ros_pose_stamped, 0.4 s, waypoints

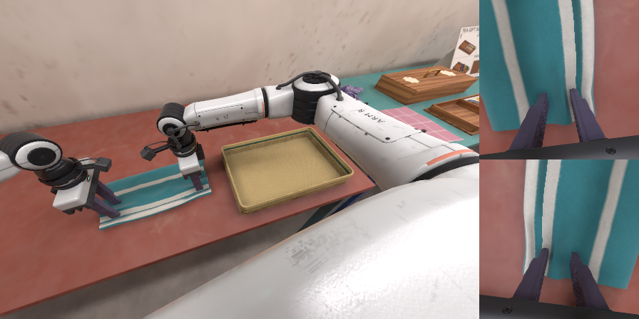R 470 -26 815, 0 0 -100, 100 -6 0, 35. L 487 233 815, 0 0 -100, -100 6 0, 35. Base. Head -25 50. Camera 139 -33 1292, 58 -27 -77, -42 -91 0
right_pose: {position: {x: 0.4699, y: -0.0257, z: 0.8151}, orientation: {x: 0.729, y: 0.684, z: -0.002, w: 0.001}}
right_gripper: {position: 0.0347}
left_pose: {position: {x: 0.4873, y: 0.2333, z: 0.8149}, orientation: {x: -0.686, y: 0.728, z: 0.001, w: 0.000}}
left_gripper: {position: 0.0348}
base: {forward: 0.0000, left: 0.0000, turn_left: 0.000}
head: {pan: -0.436, tilt: 0.874}

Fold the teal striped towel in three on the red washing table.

right_pose: {position: {x: 0.4720, y: -0.0258, z: 0.8111}, orientation: {x: 0.729, y: 0.684, z: 0.000, w: 0.002}}
right_gripper: {position: 0.0250}
left_pose: {position: {x: 0.4887, y: 0.2329, z: 0.8111}, orientation: {x: -0.686, y: 0.728, z: 0.000, w: 0.001}}
left_gripper: {position: 0.0248}
base: {forward: 0.0002, left: 0.0000, turn_left: 0.000}
